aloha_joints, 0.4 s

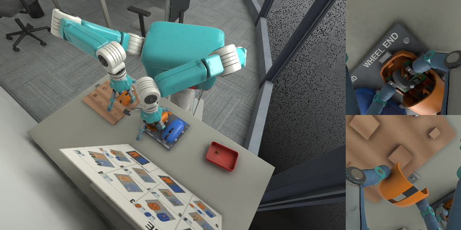R joints 144 69 -98 108 127 -90 1, 434 -194 71, 0 0 -100, 46 89 0, 51, tips 0 -32 123, 86 0 116, 0 33 123, -90 0 114. L joints 144 17 -110 58 -39 83 -60, 513 -58 19, -1 0 -100, -46 -89 0, 34, tips 0 24 111, 89 0 114, 0 -24 111, -89 0 114. Torso joints 139. Base. Camera 844 75 644, -53 -8 -84, -18 98 2
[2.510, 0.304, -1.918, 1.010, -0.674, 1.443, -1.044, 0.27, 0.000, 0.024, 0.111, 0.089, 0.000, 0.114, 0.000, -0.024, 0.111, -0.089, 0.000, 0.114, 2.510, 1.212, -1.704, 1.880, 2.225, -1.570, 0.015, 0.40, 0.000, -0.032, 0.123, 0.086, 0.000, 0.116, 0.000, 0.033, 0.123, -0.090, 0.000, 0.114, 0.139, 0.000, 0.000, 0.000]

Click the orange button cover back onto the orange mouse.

[2.506, 0.306, -1.919, 1.021, -0.678, 1.433, -1.041, 0.24, 0.000, 0.023, 0.111, 0.089, 0.000, 0.114, 0.000, -0.021, 0.110, -0.093, 0.000, 0.112, 2.510, 1.211, -1.704, 1.879, 2.225, -1.570, 0.014, 0.29, 0.000, -0.027, 0.123, 0.086, 0.000, 0.116, 0.000, 0.027, 0.122, -0.090, 0.000, 0.114, 0.138, 0.000, 0.000, 0.000]
